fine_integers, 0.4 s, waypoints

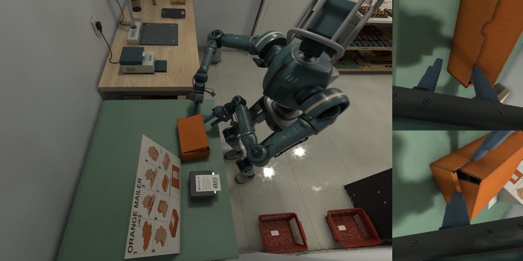R 479 -113 83, 33 59 -74, 10 76 64, 0. L 411 -43 66, 66 -9 -74, 74 -11 67, 52. Base. Camera 706 492 901, -21 -51 -84, -95 30 5
47912,-11329,8337,3012,26781,9584,0,41075,-4263,6605,19021,16469,6354,5226,0,0,0

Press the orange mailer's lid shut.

47925,-11423,9838,2991,26802,9495,28,40626,-4204,6895,19037,16479,6371,5226,-5,4,-1
